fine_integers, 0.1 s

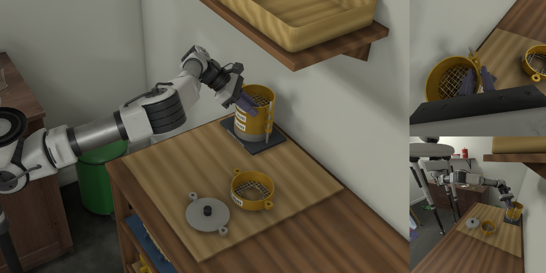R 865 307 143, 72 -27 -64, -35 -94 0, 18. Camera 554 -934 1138, 10 75 -65, 99 -13 0
86486,30653,14343,26662,-4864,12557,1797

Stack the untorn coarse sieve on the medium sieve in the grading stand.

86479,30649,14337,26668,-4873,12571,2803
